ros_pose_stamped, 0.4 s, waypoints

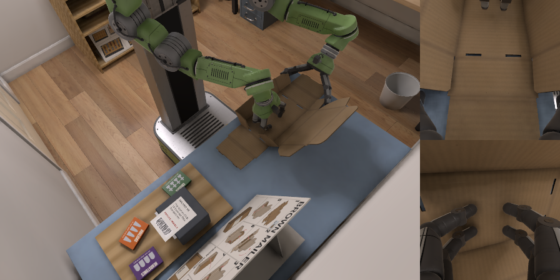R 519 0 24, 3 29 -96, -2 96 29, 34, tips 18 -25 145, 18 26 147, -18 26 146, -18 -27 146. L 523 176 19, 1 -71 -70, -100 -1 0, 126, tips 19 101 127, 18 -102 129, -18 -97 132, -18 101 130. Base. Camera 903 -532 939, -44 29 -85, 67 74 -9
right_pose: {position: {x: 0.5194, y: 0.0004, z: 0.0239}, orientation: {x: -0.006, y: 0.989, z: 0.147, w: 0.017}}
right_gripper: {position: 0.0342}
right_thumb: {thumb_x: 0.0184, thumb_y: -0.0246, thumb_z: 0.1452}
right_index: {index_x: 0.0184, index_y: 0.0256, index_z: 0.1467}
right_middle: {middle_x: -0.0184, middle_y: 0.0259, middle_z: 0.1464}
right_ring: {ring_x: -0.0184, ring_y: -0.0273, ring_z: 0.1462}
left_pose: {position: {x: 0.5230, y: 0.1765, z: 0.0195}, orientation: {x: 0.657, y: -0.648, z: 0.274, w: 0.270}}
left_gripper: {position: 0.1261}
left_thumb: {thumb_x: 0.0186, thumb_y: 0.1012, thumb_z: 0.1269}
left_index: {index_x: 0.0184, index_y: -0.1021, index_z: 0.1286}
left_middle: {middle_x: -0.0184, middle_y: -0.0974, middle_z: 0.1318}
left_ring: {ring_x: -0.0184, ring_y: 0.1008, ring_z: 0.1296}
base: {forward: 0.0000, left: 0.0000, turn_left: 0.000}

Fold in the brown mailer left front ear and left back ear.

right_pose: {position: {x: 0.5172, y: -0.0001, z: 0.0086}, orientation: {x: -0.006, y: 0.988, z: 0.154, w: 0.019}}
right_gripper: {position: 0.0506}
right_thumb: {thumb_x: 0.0164, thumb_y: -0.0406, thumb_z: 0.1493}
right_index: {index_x: 0.0184, index_y: 0.0265, index_z: 0.1467}
right_middle: {middle_x: -0.0184, middle_y: 0.0263, middle_z: 0.1465}
right_ring: {ring_x: -0.0184, ring_y: -0.0293, ring_z: 0.1471}
left_pose: {position: {x: 0.5227, y: 0.1737, z: 0.0218}, orientation: {x: 0.666, y: -0.656, z: 0.254, w: 0.248}}
left_thumb: {thumb_x: 0.0187, thumb_y: 0.1016, thumb_z: 0.1273}
left_index: {index_x: 0.0184, index_y: -0.1023, index_z: 0.1291}
left_middle: {middle_x: -0.0184, middle_y: -0.0801, middle_z: 0.1436}
left_ring: {ring_x: -0.0184, ring_y: 0.0806, ring_z: 0.1432}
base: {forward: 0.0002, left: 0.0000, turn_left: 0.000}
